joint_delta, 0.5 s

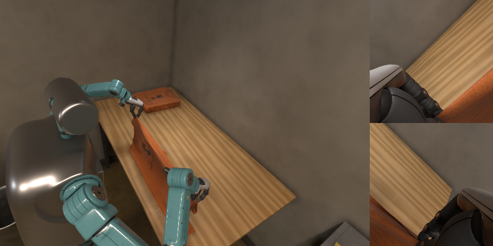R joints 44 56 -12 132 57 -104 41, 441 -307 1058, 0 1 -100, 100 1 0, 0, tips 17 35 125, 21 49 125, 3 47 125. L joints 60 72 -35 132 65 -89 50, 441 311 1059, -1 0 -100, -100 0 1, 0, tips 15 -33 125, 21 -48 125, 5 -49 126. Torso joints 301. Base. Camera 75 -666 1788, 48 65 -59, 84 -53 10

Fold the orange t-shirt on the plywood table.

R483590503560583527567500t504541479i497475487m503489494 L483562522561556507532499t505460480i497524486m500514492 T499 B500500500
